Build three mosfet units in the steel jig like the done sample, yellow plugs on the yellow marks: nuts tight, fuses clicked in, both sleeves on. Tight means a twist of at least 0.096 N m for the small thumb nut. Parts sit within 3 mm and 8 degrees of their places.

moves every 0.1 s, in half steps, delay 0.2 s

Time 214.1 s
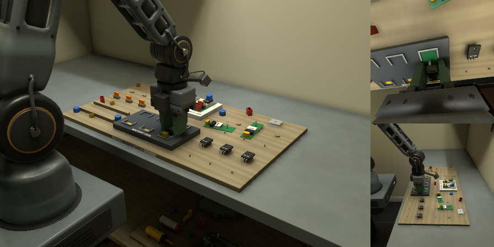C525 R492601445501600501578500437028e449491403

R507472504500512500500
R519492508500526500503
R535500518500548500500
R550500525500568500500
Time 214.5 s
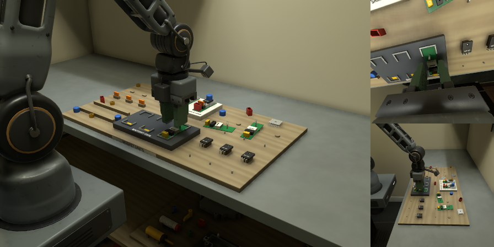C525 R494596446501600501571500430028e447490401

R557500529500580500500
R559500529500584500500
R559500529502584500500
R559502529502582500500
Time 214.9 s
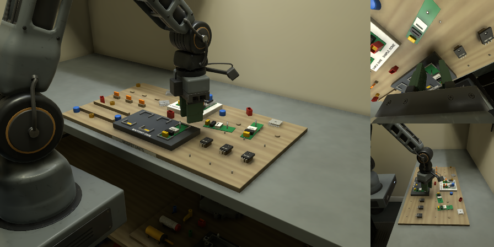C525 R506595452501600500521500402031e455494407

R554506526500574500500
R546512522500564500500
R533516517500544498500
R520516511500526498500
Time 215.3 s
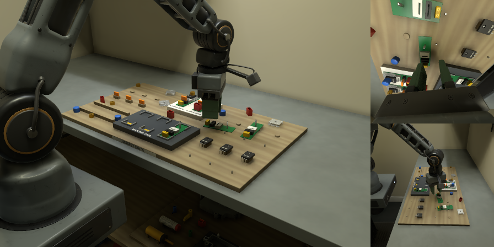C525 R518597458500600501465501406031e464500412

R507508504500512500500
R502502500500504500500
hold
hold
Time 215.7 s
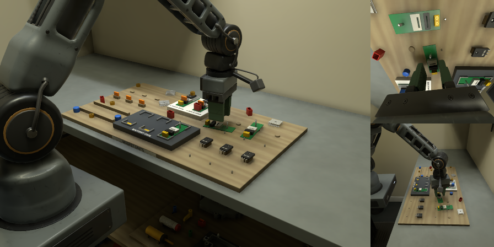C525 R520599459501600501453501411031e466502414

hold
R500514500
R500528500500502500500
R500528500
R500518500
